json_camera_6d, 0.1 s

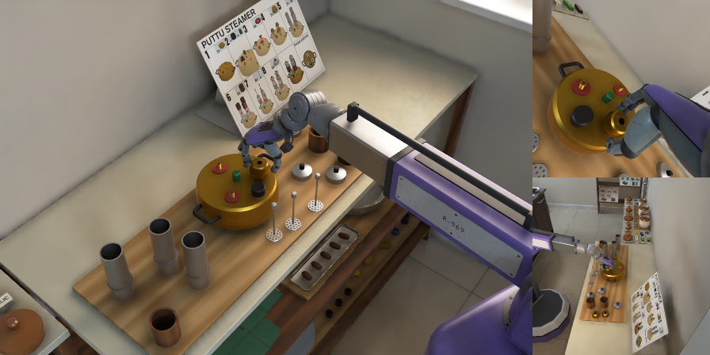R -14 -32 1466, 2 70 71, -92 -26 28, 53, tips 15 13 122, 24 82 123, 7 81 123, -9 31 78, -18 32 70. Base. Camera 1148, -1 -70 -71
{"arm": {"position": [-0.014, -0.032, 1.466], "rotation": [-0.382, 0.665, -0.641, -0.924, -0.257, 0.284], "gripper": 0.053, "thumb": [0.015, 0.013, 0.122], "index": [0.024, 0.082, 0.123], "middle": [0.007, 0.081, 0.123], "ring": [-0.009, 0.031, 0.078], "little": [-0.018, 0.032, 0.070]}, "base": [0.000, 0.000, 0.000]}

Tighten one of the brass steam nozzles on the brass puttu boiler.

{"arm": {"position": [-0.015, -0.034, 1.467], "rotation": [0.131, 0.702, -0.700, -0.991, 0.097, -0.088], "gripper": 0.053, "thumb": [0.015, 0.013, 0.122], "index": [0.024, 0.082, 0.123], "middle": [0.007, 0.081, 0.123], "ring": [-0.009, 0.031, 0.078], "little": [-0.018, 0.032, 0.071]}, "base": [0.000, 0.000, 0.000]}
